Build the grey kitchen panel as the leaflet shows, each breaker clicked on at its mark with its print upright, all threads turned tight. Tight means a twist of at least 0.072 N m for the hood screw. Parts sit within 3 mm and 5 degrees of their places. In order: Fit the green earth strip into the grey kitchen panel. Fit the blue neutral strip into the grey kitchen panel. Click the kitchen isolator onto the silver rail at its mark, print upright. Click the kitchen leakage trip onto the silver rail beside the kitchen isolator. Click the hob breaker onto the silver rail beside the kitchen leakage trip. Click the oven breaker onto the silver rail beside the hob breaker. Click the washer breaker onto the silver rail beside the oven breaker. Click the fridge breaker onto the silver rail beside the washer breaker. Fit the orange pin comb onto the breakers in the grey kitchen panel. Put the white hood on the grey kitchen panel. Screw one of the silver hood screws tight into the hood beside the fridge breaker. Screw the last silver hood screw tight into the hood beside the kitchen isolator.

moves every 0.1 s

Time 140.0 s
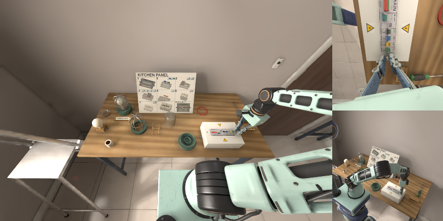C551 R610649333500600500472500596016e604532259 E500550

hold
hold
R500502500
R500503500
R500503500
R501503500
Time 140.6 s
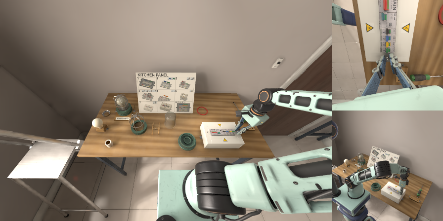C551 R610650333500600500473500596016e604532259 E500550

R501503500
R500500500
hold
hold
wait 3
R500500500500500500485
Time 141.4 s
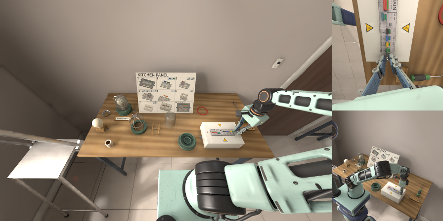C551 R610650333500600500473500596016e604532259 E500550

R500500499
R500500499500499500500
R500500500
hold
hold
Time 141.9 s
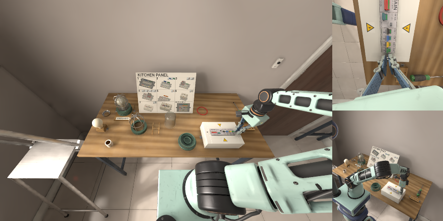C551 R610650333500600500472500596008e604532259 E500550

hold
hold
R500500500500524500500
R500500500501547500500
R500500500501555500500
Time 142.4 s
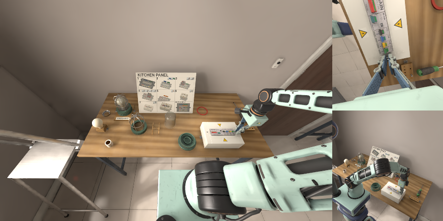C551 R610650333500600500496500600008e601529261 E500550

R499500500500556500500e485486513
R499500500500556500500
R499500499500555500500
R499500499500556500500
R499500499500556500500e485490513
